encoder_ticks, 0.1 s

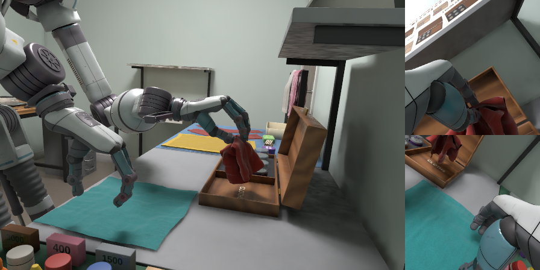R joints 87 79 -120 135 10 -59 97, 433 -330 856, 0 0 -100, 99 -15 0, 75, tips 21 11 153, 30 105 155, 6 106 155. L joints 35 11 -52 101 -45 -48 66, 719 -135 938, 73 -14 -67, -66 11 -74, 0, tips 22 -48 152, 30 -69 154, 5 -67 154. Torso joints 541. Camera 648 -844 1096, -3 98 -22, 100 5 6
3042,2943,679,3586,2160,1372,3150,75,21,11,153,30,105,155,6,106,155,2443,2178,1459,3194,1539,1498,2799,0,22,-48,152,30,-69,154,5,-67,154,541

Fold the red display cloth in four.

3042,2943,679,3587,2160,1371,3150,75,22,11,153,30,105,155,6,106,155,2442,2186,1457,3211,1566,1482,2780,0,22,-57,149,30,-62,152,6,-64,152,541
